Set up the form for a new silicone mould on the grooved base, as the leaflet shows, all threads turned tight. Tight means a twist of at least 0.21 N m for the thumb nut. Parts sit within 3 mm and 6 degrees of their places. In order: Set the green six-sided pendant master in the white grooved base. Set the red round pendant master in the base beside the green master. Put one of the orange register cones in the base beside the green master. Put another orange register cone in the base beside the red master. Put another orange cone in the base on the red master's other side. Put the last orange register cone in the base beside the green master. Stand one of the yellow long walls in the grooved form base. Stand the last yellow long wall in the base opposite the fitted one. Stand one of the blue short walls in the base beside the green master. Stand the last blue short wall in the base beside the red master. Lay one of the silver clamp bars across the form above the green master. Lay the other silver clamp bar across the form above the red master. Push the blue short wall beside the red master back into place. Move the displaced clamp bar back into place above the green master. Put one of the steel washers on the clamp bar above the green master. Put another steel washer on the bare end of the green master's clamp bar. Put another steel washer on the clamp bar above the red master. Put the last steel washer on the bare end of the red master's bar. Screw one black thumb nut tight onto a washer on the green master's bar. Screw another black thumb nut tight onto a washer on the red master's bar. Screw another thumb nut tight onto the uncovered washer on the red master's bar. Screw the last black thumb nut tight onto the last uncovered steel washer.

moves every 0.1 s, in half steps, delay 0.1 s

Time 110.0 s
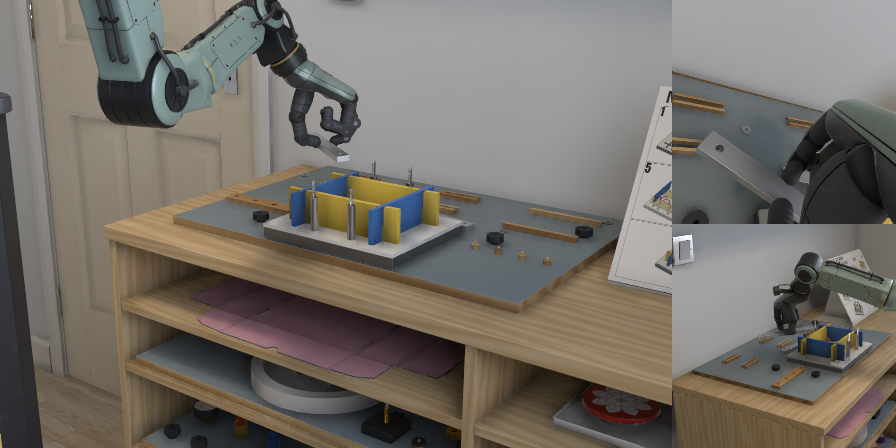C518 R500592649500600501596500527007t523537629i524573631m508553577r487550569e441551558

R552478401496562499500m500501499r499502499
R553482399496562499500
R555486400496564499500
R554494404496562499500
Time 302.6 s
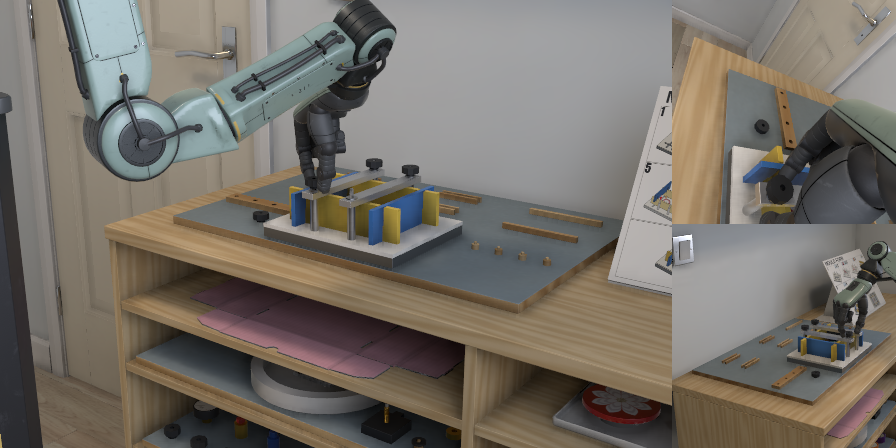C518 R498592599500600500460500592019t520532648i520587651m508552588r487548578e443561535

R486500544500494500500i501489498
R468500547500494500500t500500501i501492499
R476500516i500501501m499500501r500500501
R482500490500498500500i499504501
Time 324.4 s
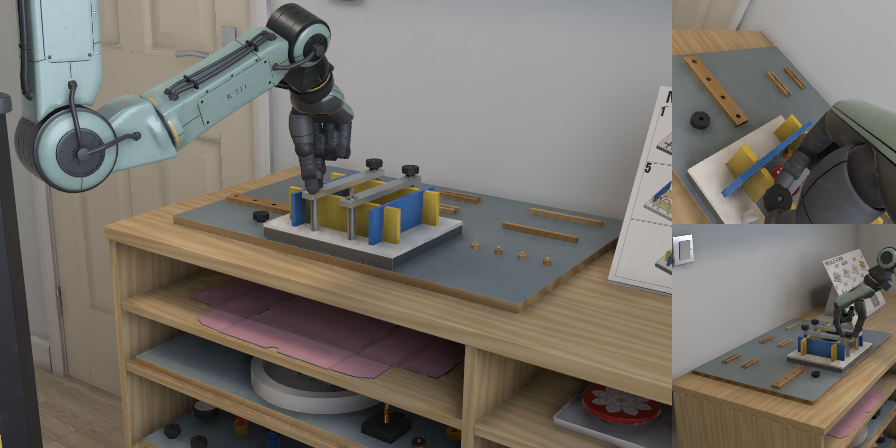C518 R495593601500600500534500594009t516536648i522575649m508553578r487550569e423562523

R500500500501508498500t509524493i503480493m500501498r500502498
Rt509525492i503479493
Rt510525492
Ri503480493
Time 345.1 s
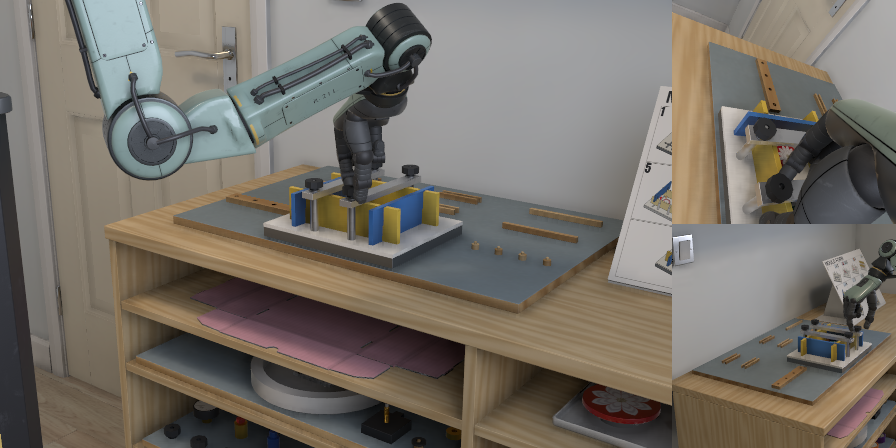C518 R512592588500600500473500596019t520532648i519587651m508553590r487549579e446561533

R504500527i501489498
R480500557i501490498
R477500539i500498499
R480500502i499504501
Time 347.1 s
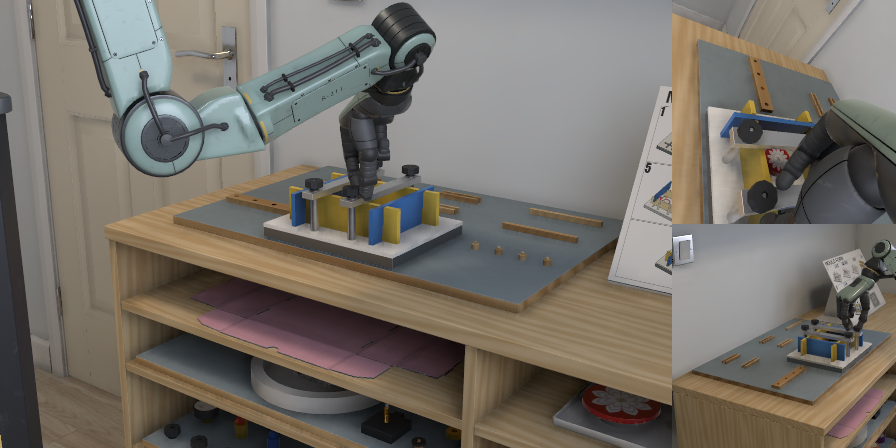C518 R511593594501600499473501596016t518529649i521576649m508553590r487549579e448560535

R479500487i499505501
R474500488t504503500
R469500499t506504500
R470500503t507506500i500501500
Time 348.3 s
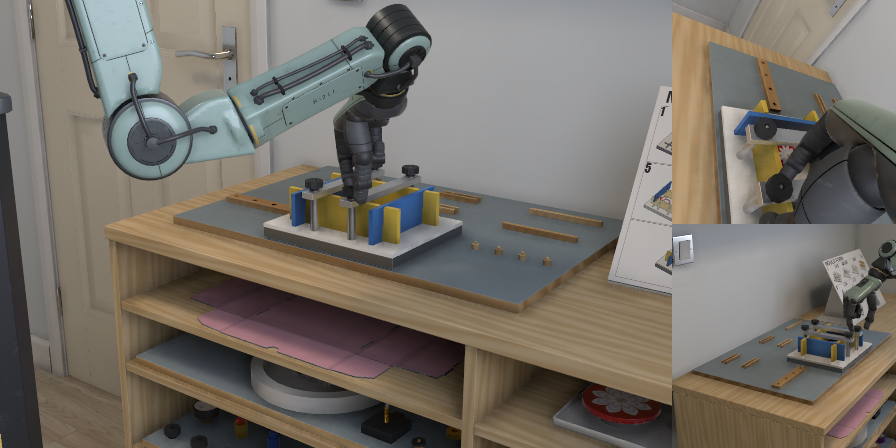C518 R512593588500600500473500596019t520531648i519587651m508553590r487549579e446561533

R506500527i501489498
R482500557i501490498
R475500538i500498500
R479500502i500503501
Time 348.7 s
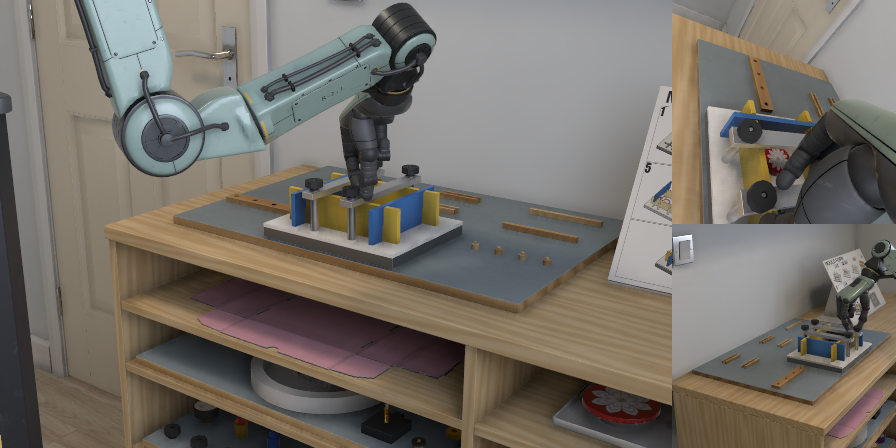C518 R512593594501600499473501596017t518529649i521576649m508553590r487549579e448560535

R479500487i499505501
R474500488t504503500
R469500499t506505500
R470500503
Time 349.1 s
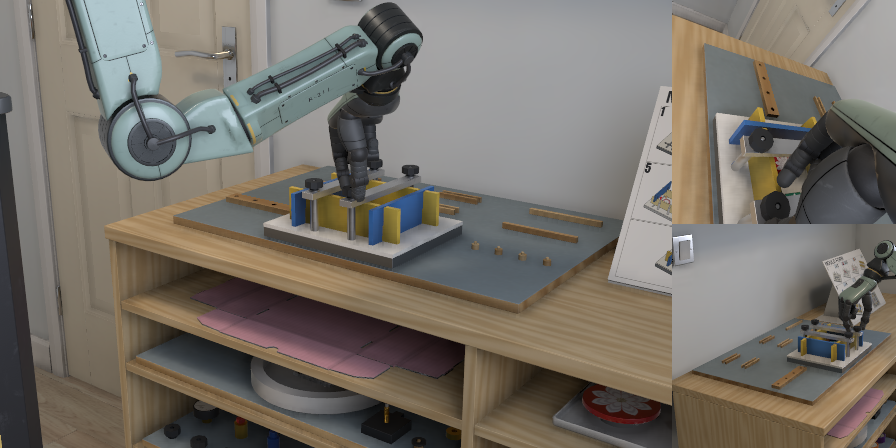C518 R508593592501600499473501596021t516526649i520580650m508553590r487549579e445561534

R491502474t506509499
R516502444t504509498
R522500463t500503499
R520500498t498498500
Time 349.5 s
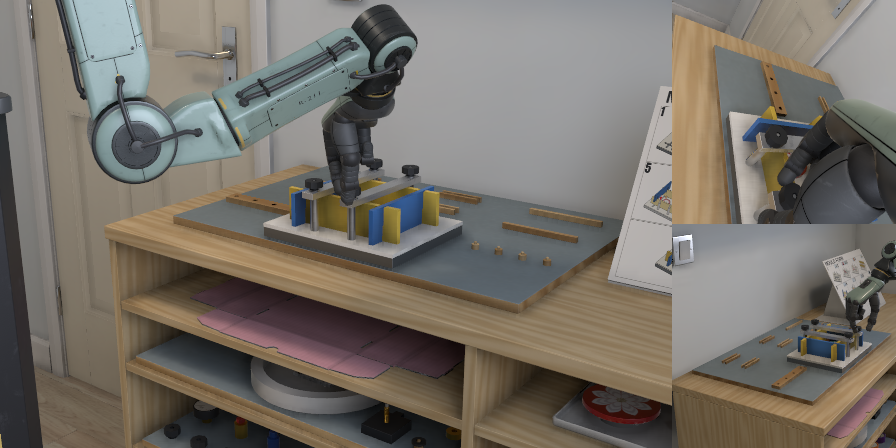C518 R507593585500600500473500596016t522534648i520587651m508553590r487549579e442561532

R525502512i500494499
R532502510i500492499
R534500498i500491499
R528500490i500490498
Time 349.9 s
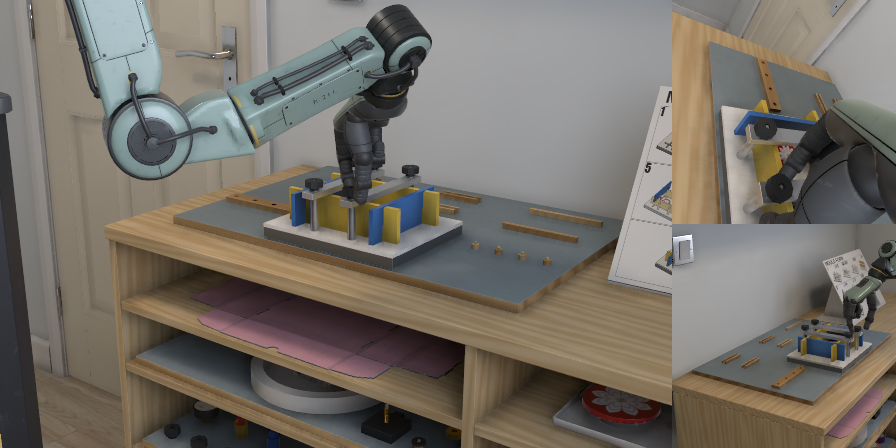C518 R512593587500600500473500596020t520531648i520588651m508553590r487549579e448560534

R498500506i500488498
R467500523i501489498
R466500521
Ri500494499
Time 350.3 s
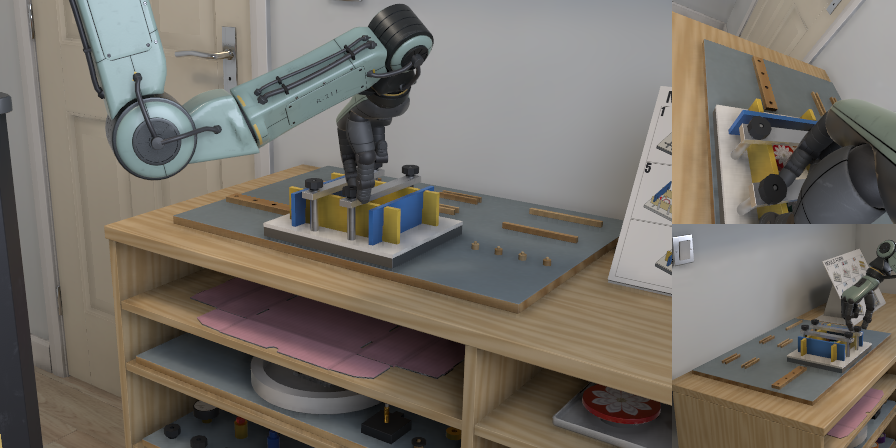C518 R510593590501600499474501596015t520531648i520578649m508553590r487549579e446561534

hold
hold
Ri499500500
Ri499500500
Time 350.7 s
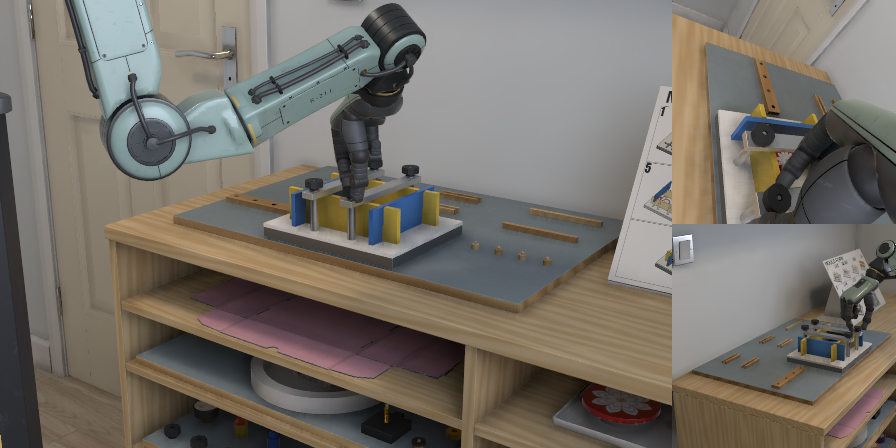C518 R509593590500600500473501596014t520531648i521577649m508553590r487549579e445561534

R499500497i499501500
R491500481i499502500
R486500464i499502500
R495502477i499499499
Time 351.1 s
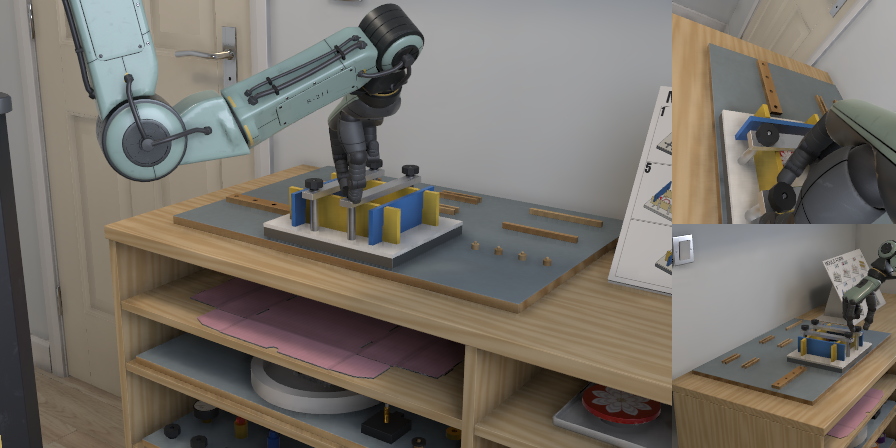C518 R508593587501600500473500596019t520531648i519585651m508553590r487549579e443561532

R506502500
R520502509i500492499
R529502507i500492499
R531500501
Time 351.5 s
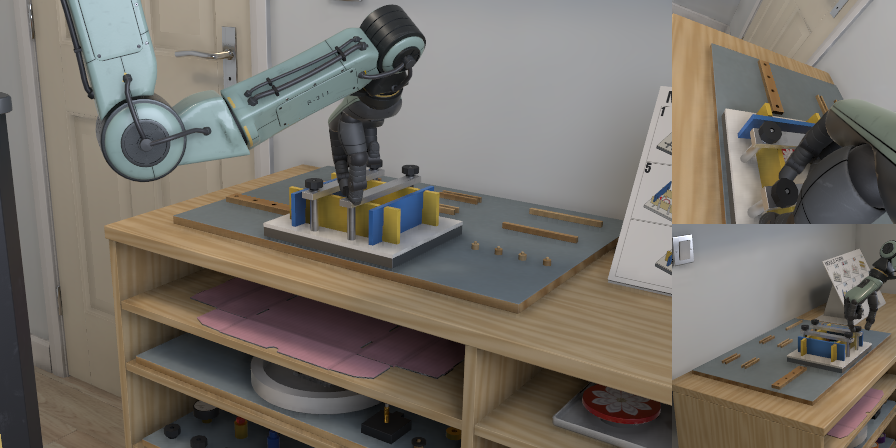C518 R510593588500600500473500596019t520531648i519586651m508553590r487549579e446561533

R527500496i501490498
R511500518
R490502545i501490498
R481500534
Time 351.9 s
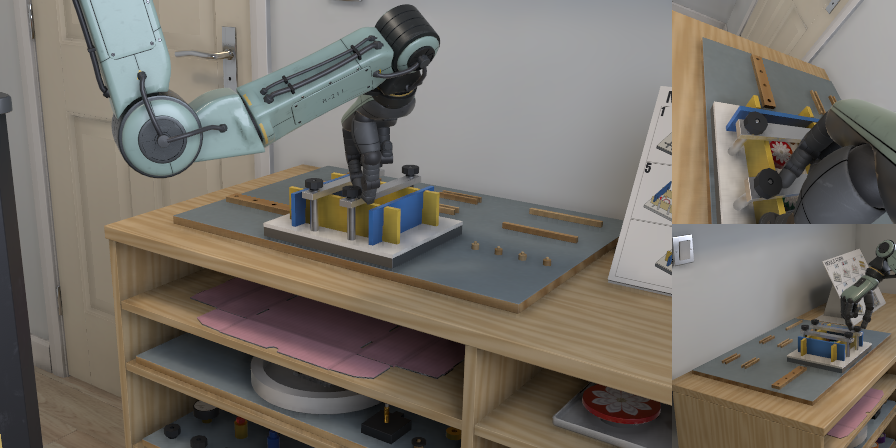C518 R513593592500600499473501596014t520531648i521577649m508553590r487549579e449560535

R482498505i499503501
R480498490t500501500i499505501
R474500488t502502500i499505501
R472500495t503503500
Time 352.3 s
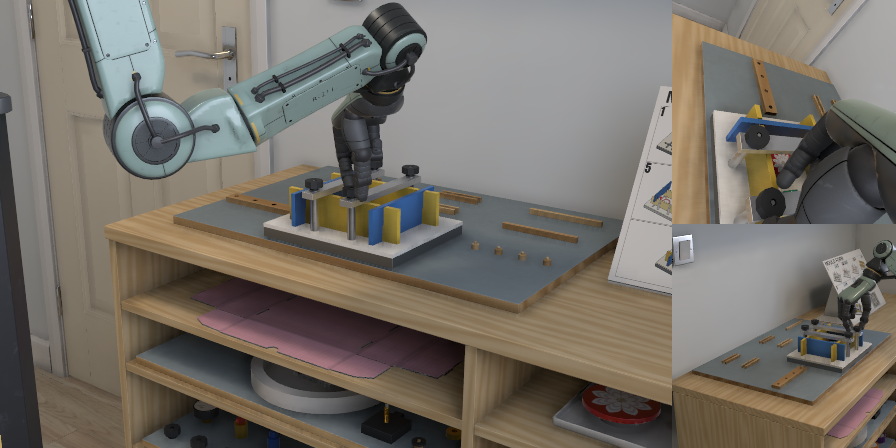C518 R509593592501600499473501596019t516528649i520579650m508553590r487549579e446560534

R475500505t505505500
R498500499
R524500489t503507499
R524500491t502507499
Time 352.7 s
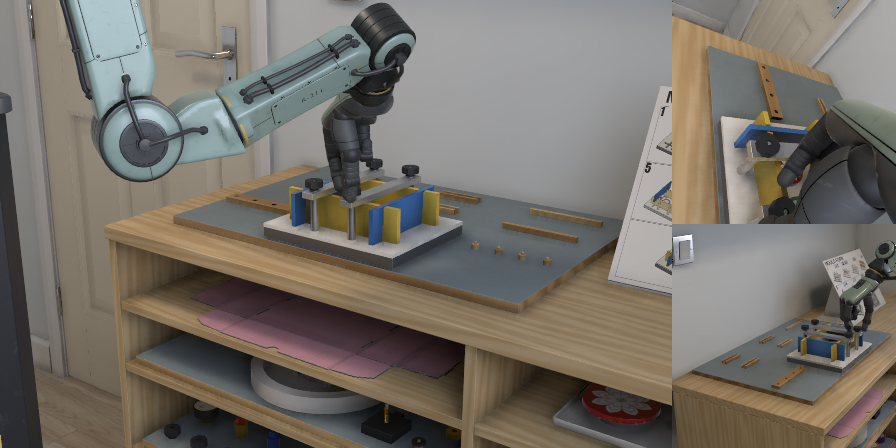C518 R507593591501600499473501596018t521529649i520581650m508553590r487549579e443561533

R509500497
Rt499501500
hold
R500500500500502500500t498499500
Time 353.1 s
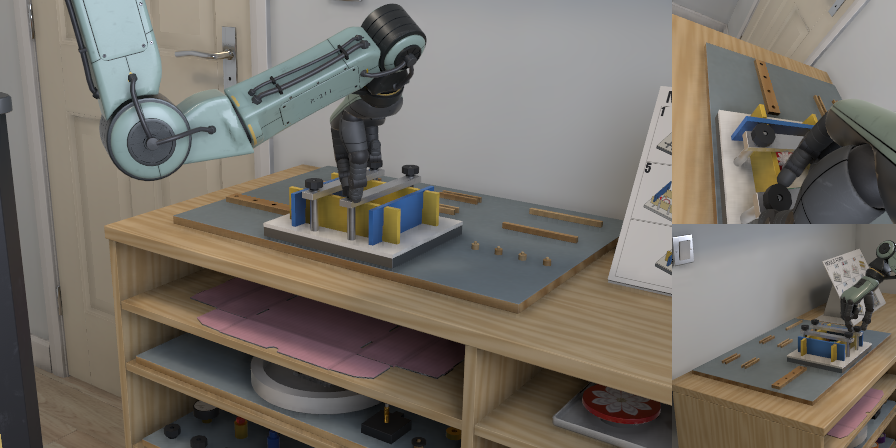C518 R509593590500600500473500596015t521533649i520581650m508553590r487549579e445561534

R502498501500522500500
R500496500500546500500t498499500
R498498499500556500500t499499500
R498502499501556498500
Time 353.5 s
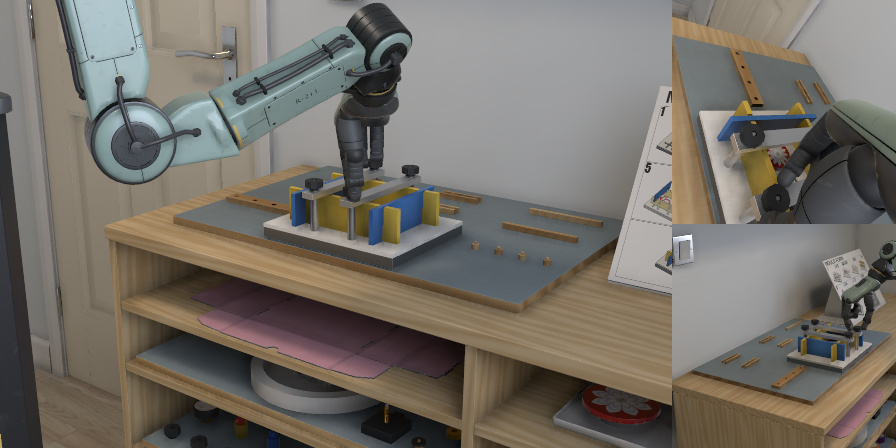C518 R509592590500600499502501600016t519532649i520581650m508553590r487549579e438562531

R498504499501536498500
R500502500
hold
R502500501500500500500
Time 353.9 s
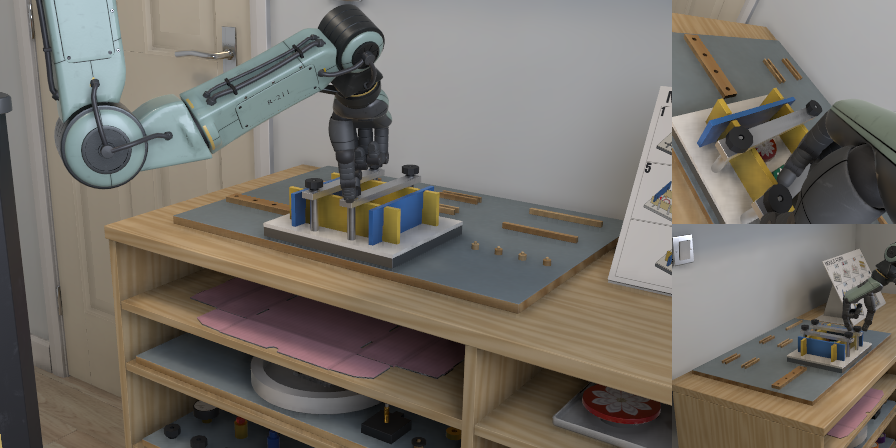C518 R510593590500600499518500598016t519532649i520581650m508553590r487549579e433562529

hold
R498500499t500502500i500499500
Rt500505500i500496500
Rt500505500
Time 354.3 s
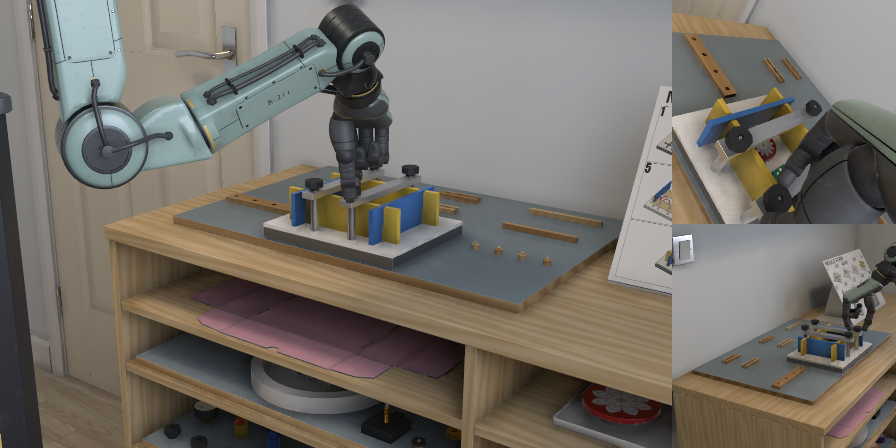C518 R509593590500600499518500598014t519533649i520580650m508553590r487549579e433562529

Rt501500500i500496500
Rt500499500i500496500
Rt500509498i501493498m500500499r500500499
Rt501519495i502485495m500499496r500500496
Rt501518495
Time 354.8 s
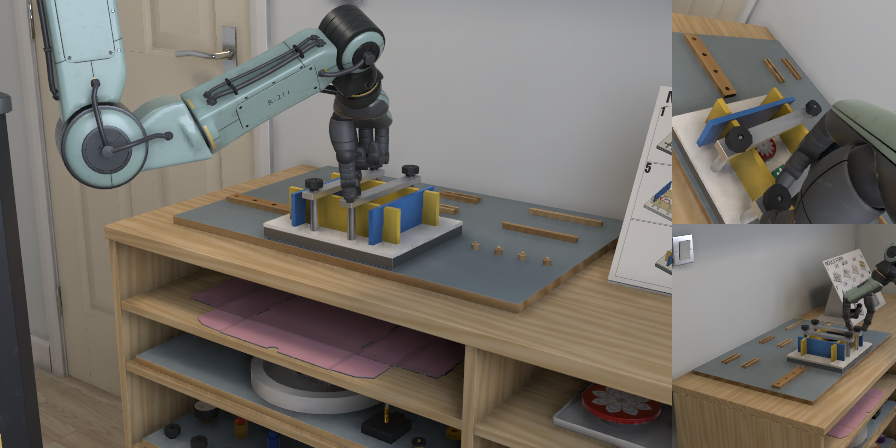C518 R509593590500600499518500598011t519534649i521576650m508553589r487549579e433562529

R500500500500502500500t501512497i501491498m500500496r500500496
R500500500500514500500m500500496r500500497
R500500500500530500500m500500496r500500497
R500500500501538498500t502512497m500500496r500501497
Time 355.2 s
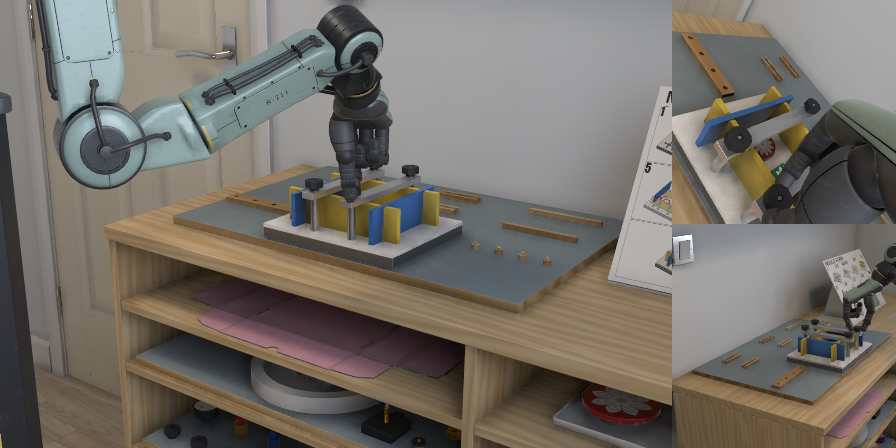C518 R509593590500600499522500597010t519535649i521576650m508552585r487549574e432562529

R502500501501538498500t504514496i502488496m500500496r500501497
R502500501500538500500t504516496i502486496m500500496r500501497
R500500500500538500500t504517495i502485495m500500496r500501497
R500500500501536498500t504518495m500501497r500501497
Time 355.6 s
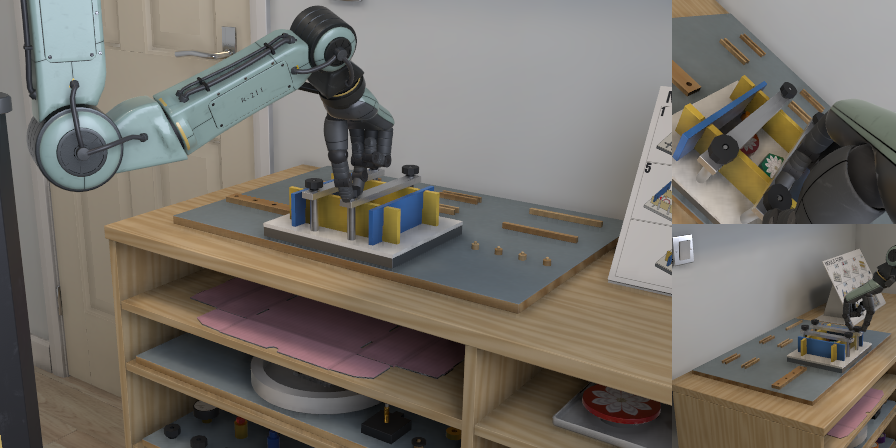C518 R509593590500600500550500587010t518535649i521576650m508552579r487550571e425562526

R500500500501536498500t505521494i503483494r500501498
R501498498500538500500t506523493i503481494m500501499r500501499
R501500498500538500500t506525492i503479493m500501499
R500500500500538500500t506525492i503478492
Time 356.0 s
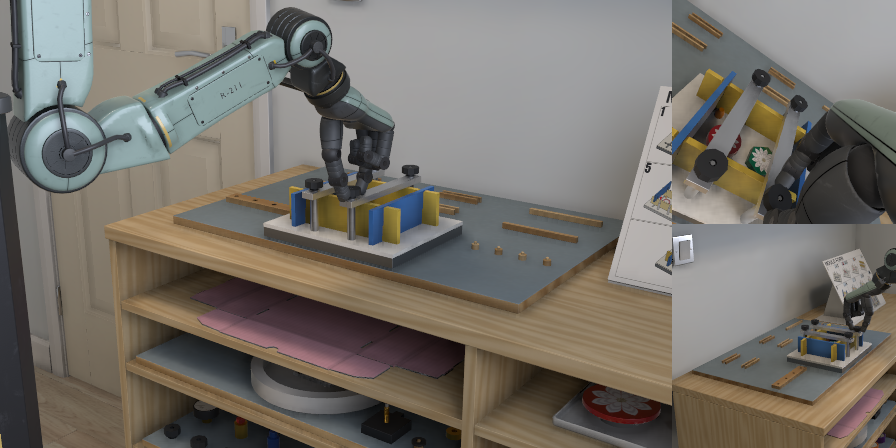C518 R509593590500600500572500569010t517536648i521576650m508553577r487551568e421562523

R500500500500536500500t507525492
R500500500501526498500
R500498500500514500500
hold
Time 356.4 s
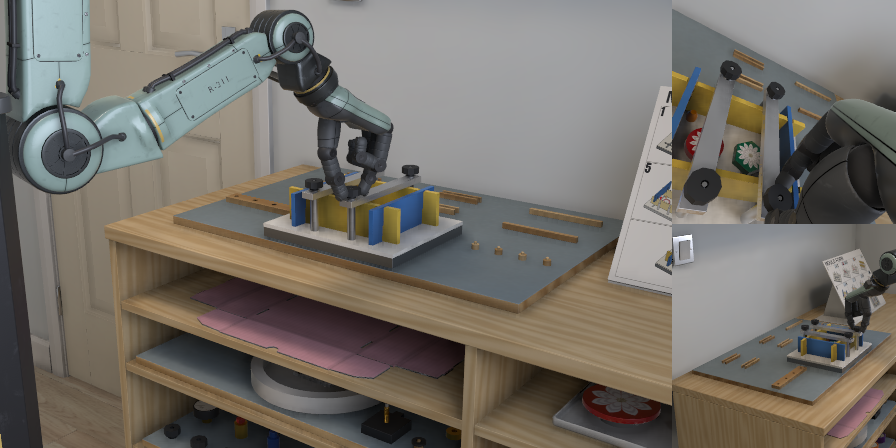C518 R509593590501600500587499549010t516536648i521575650m508554576r487552568e420561520

hold
Rt510526492
R500500500
R500500500500502500500
R500498500500514500500
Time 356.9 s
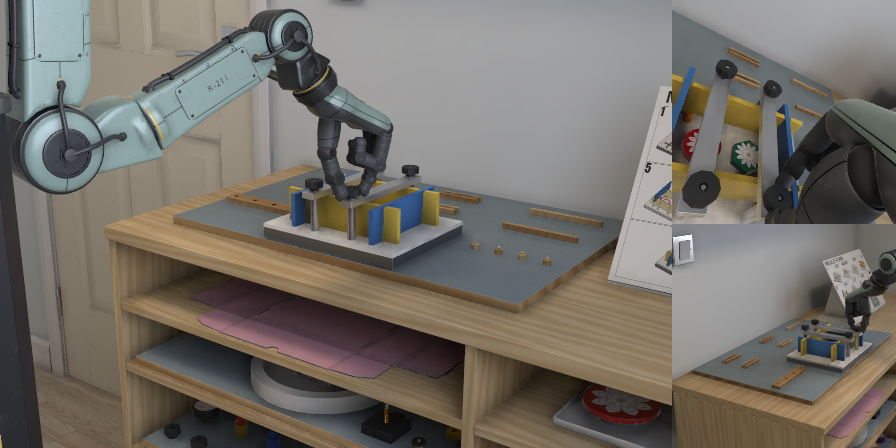C518 R509593590500600500588500547010t516536648i521575649m508554576r487552568e421561521

R500498500501528498500
R499500502501534498500
R499500504500534500500t511525492
R501500504500534500500
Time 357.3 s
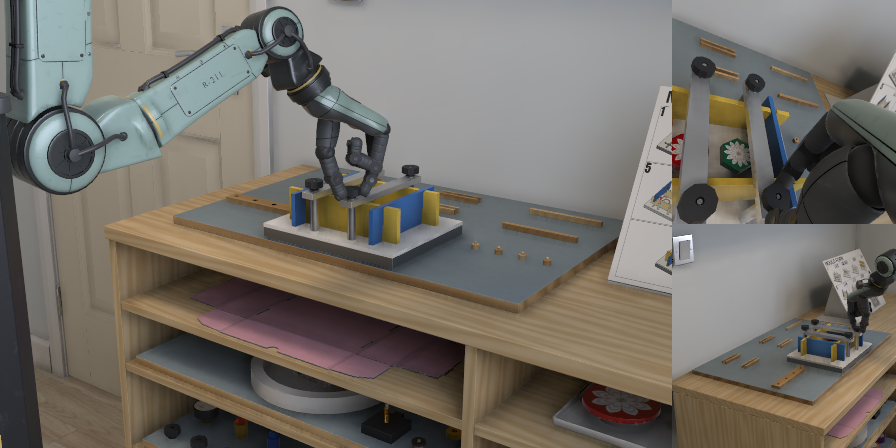C518 R509593589501600500597499526009t516536648i521575649m508554576r487552568e422561520

R501500503500534500500
R499500502500534500500t512525491i503480493
R501500504500534500500
R501500504500524500500
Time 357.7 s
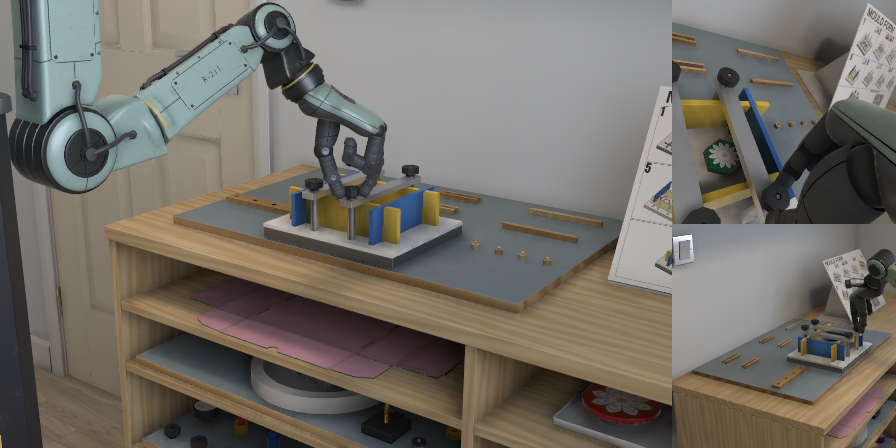C518 R509593589501600500600499504009t516536648i521574649m508554576r487552568e424562521

R501500504499514502500t513526491
hold
Rt515526492i503481493
hold
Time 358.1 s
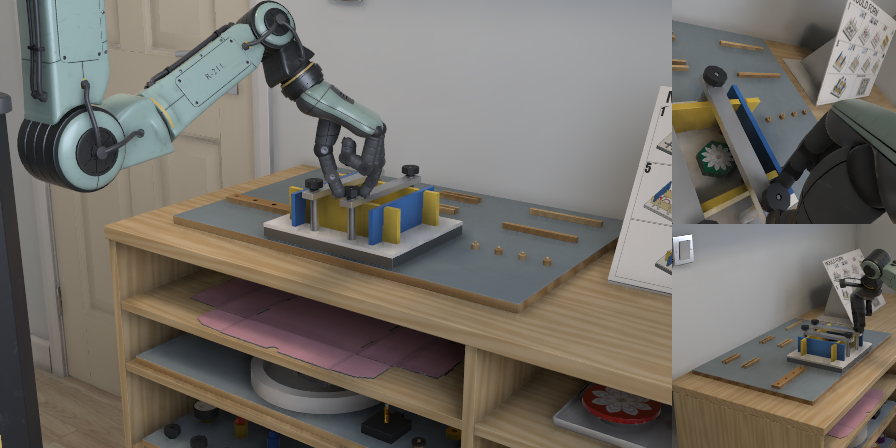C518 R509593589500600500600500496009t515536648i521574649m508554576r487552568e426562523

hold
R501498504500512500500
R501498504500524500500
R501500504500528500500
R501500504500528500500t516527491
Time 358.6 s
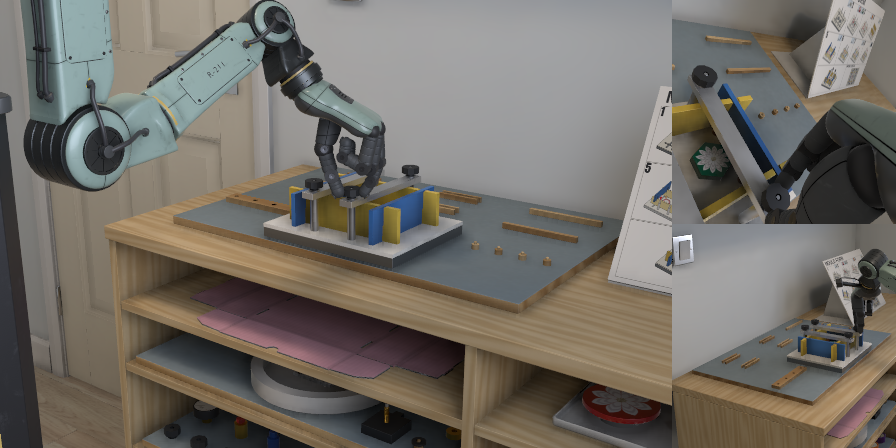C518 R509593589500600500598500482009t518536648i521574649m508554576r487552568e428562526

R499500502500528500500
R500500500500528500500
R502500501500520500500t512526491
R501500503498512499500
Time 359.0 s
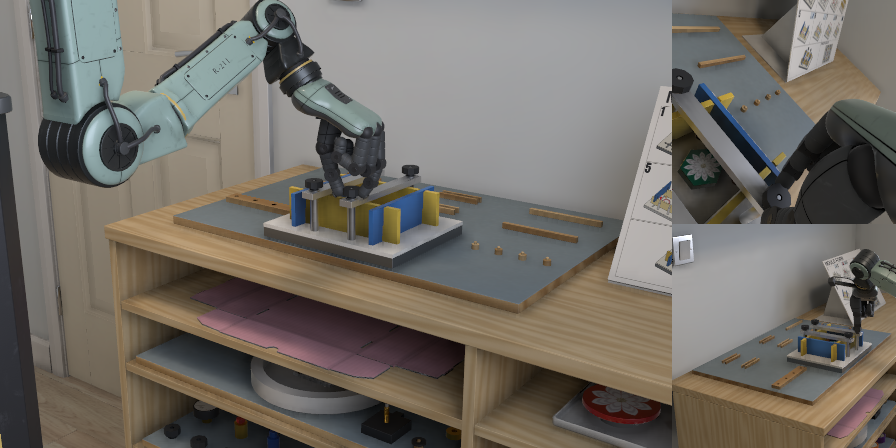C518 R509593589500600500594500465010t520536649i521574649m508554576r487552568e431562529

hold
hold
Rt509520494i502485496
Rt503507499i501495499
Rt500499500i500501500
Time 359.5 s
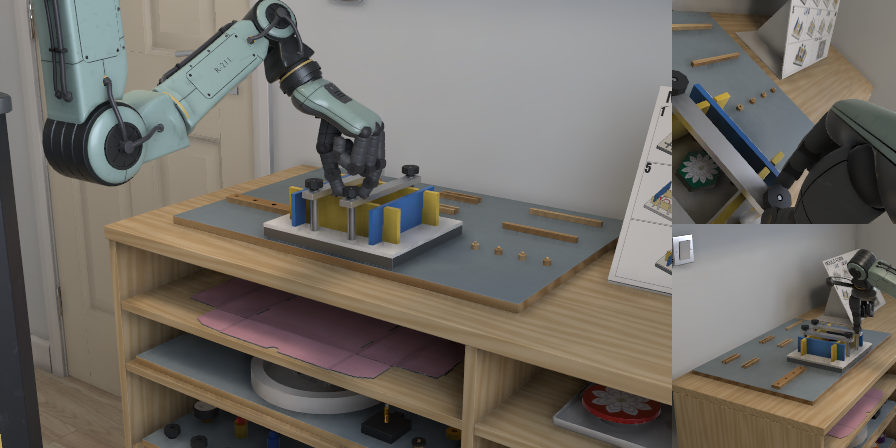C518 R509593589501600500593499464010t519535649i521575650m508554576r487552568e431562530

hold
Rt501500500
Rt501500500i499501500
Rt501498500i499503500
Rt502493499i499508500m500499503r500499503
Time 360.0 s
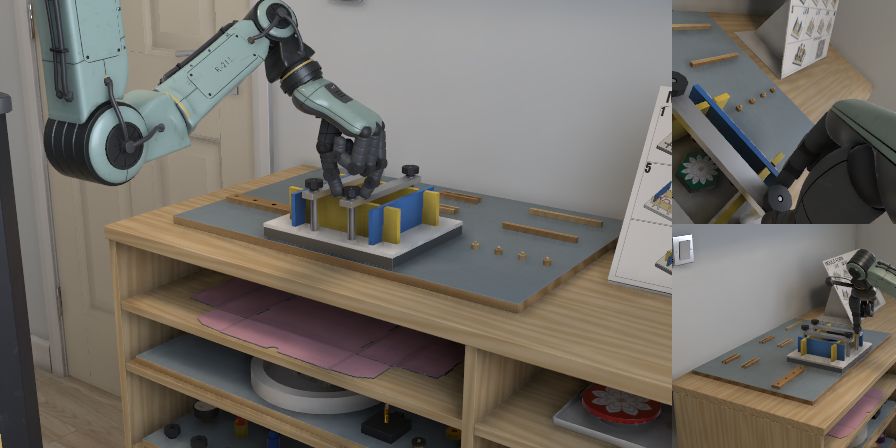C518 R509593590501600499593499463013t518533649i521577649m508554576r487552568e432562530

Rt502490499i499510500m500500505r500497507
Rt500494500i499507500m500500507r500497508
Rm499500507r500498508
Rm499500507
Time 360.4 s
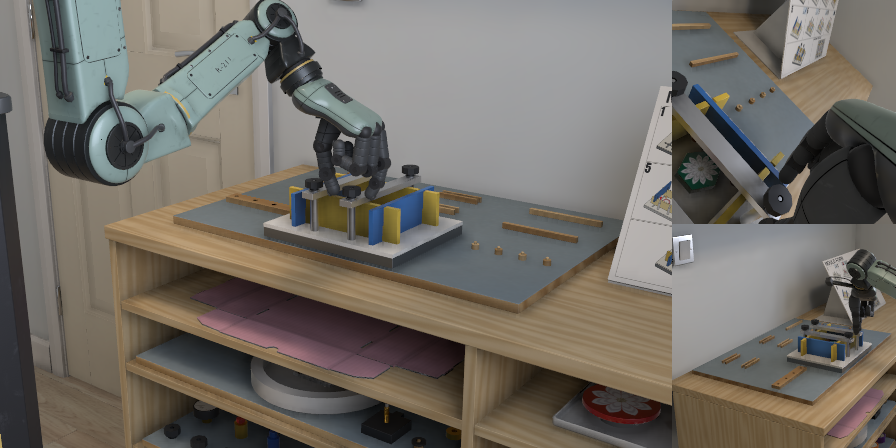C518 R509593590501600499593499463026t520525648i519586650m508554582r487548575e432562530

R500498500t500501500m500500503r500500503
R500486500m500500503r500500502
R503474497m500500502
R514460488
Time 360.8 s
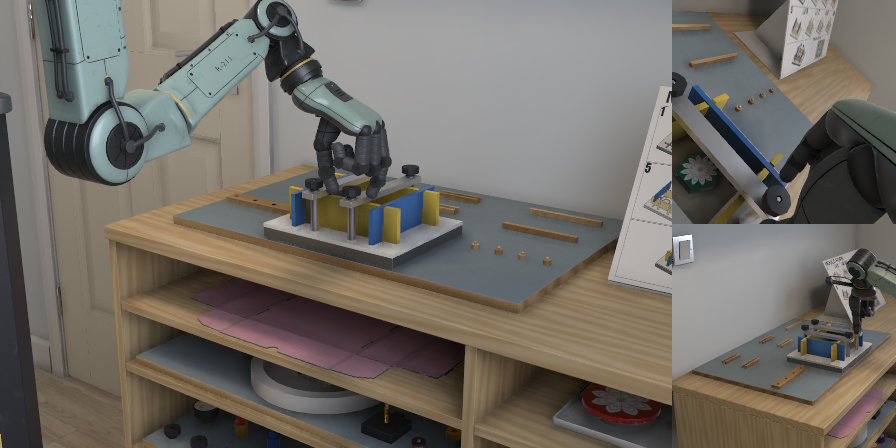C518 R509591589501600499593499463026t520525649i519587650m508553587r487548579e432562531

R533450477m500500502
R554450462
R571452449
R574456444500500500500m500500501
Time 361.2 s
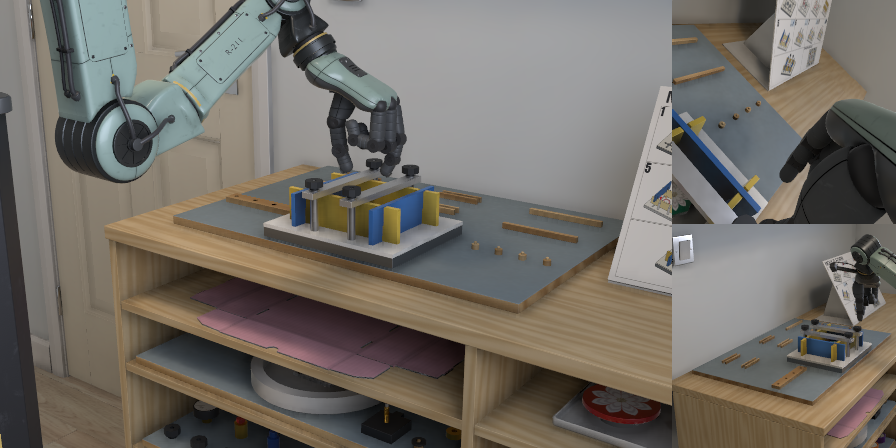C518 R518580583500600500593500463026t520525649i519587650m508553589r487548580e437562535

R571464447
R559472458
R543484470
R525492481
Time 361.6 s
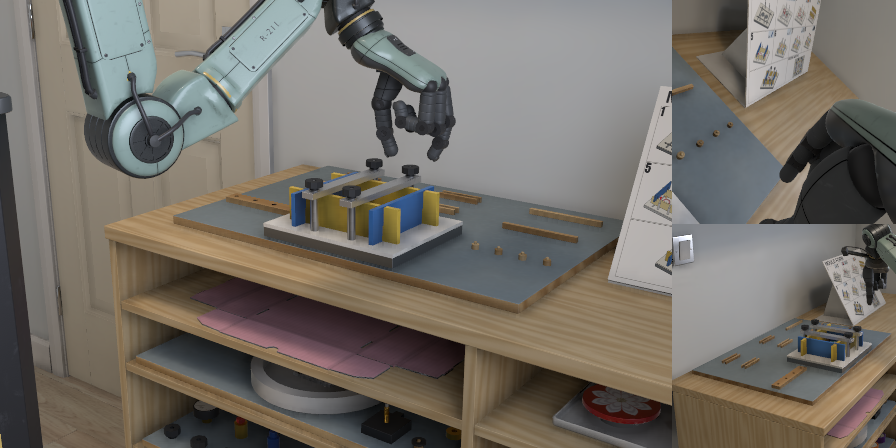C518 R533573572500600500593500463025t520525649i519587650m508553589r487548580e443561537

R511498491
hold
hold
hold
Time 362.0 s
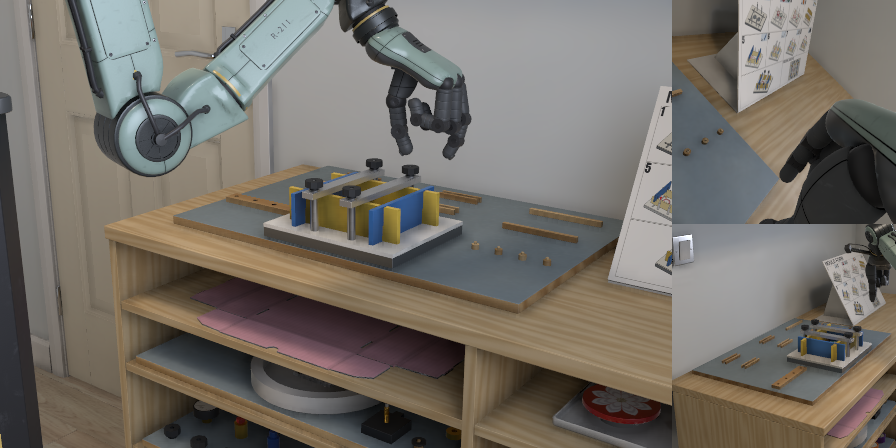C518 R535572570500600500593500463025t520525649i519587650m508553589r487548580e444561537

hold
hold
hold
hold
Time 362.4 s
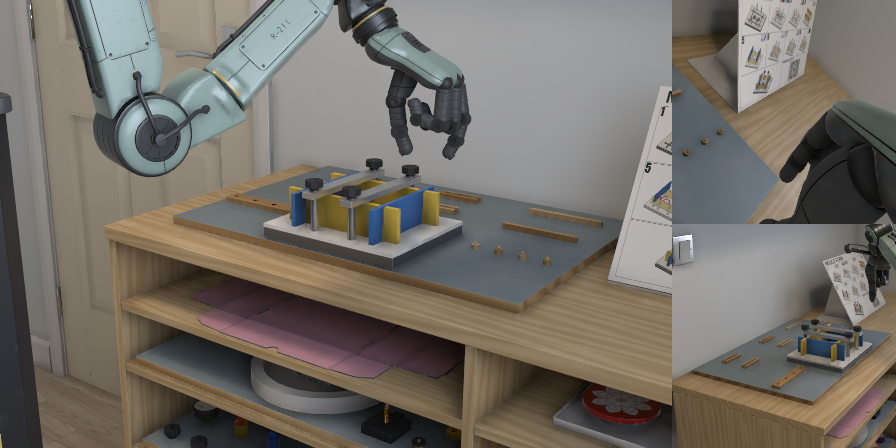C518 R535573570500600500593499463025t520525649i519587650m508553589r487548580e444561537

hold
hold
hold
hold
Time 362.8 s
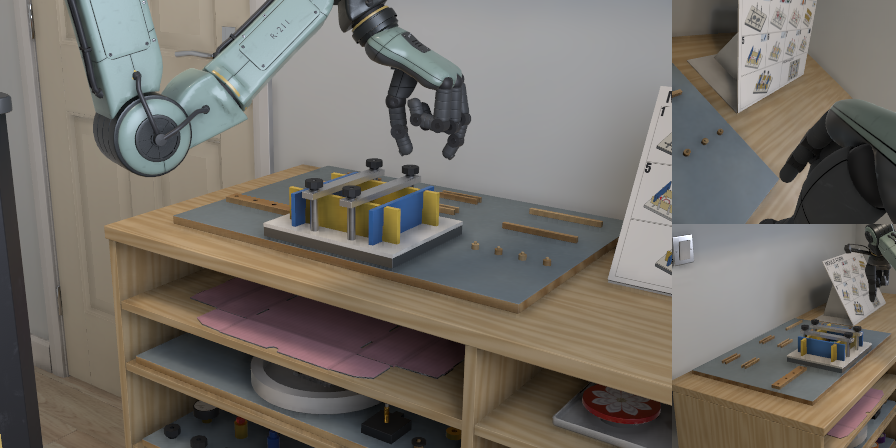C518 R535573570500600500593499463025t520525649i519587650m508553589r487548580e444561537

done
